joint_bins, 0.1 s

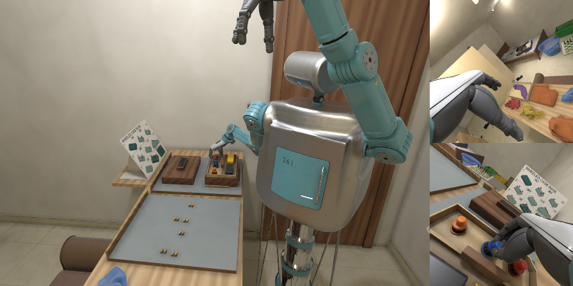R joints -36 12 109 71 66 -78 -55, -165 -652 108, 11 7 -99, 59 -81 1, 10, tips 15 33 124, 24 59 125, 6 57 126. L joints 145 -22 -1 13 3 -107 23, 440 7 828, 20 0 -98, -98 0 -20, 96, tips 15 12 123, 21 -106 124, 4 -106 125. Torso joints 487. Base. Camera 925 332 847, -68 -62 -39, -67 74 -1

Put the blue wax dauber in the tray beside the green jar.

130 125 126 135 124 132 129 0 128 128 128 128 128 128 128 128 128 131 128 128 123 128 130 128 255 128 128 128 128 128 128 128 128 128 128 128 128 128
